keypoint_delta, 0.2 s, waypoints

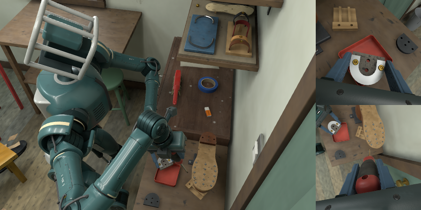R 57 762 452, 34 93 12, 93 -31 -20, 32. L 34 1112 623, 33 70 -63, -88 -1 -47, 65. Base. Camera 1186, 0 76 65, 100 0 0

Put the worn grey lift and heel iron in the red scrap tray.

R500499500530491493470511506 L503504495509500506491500496
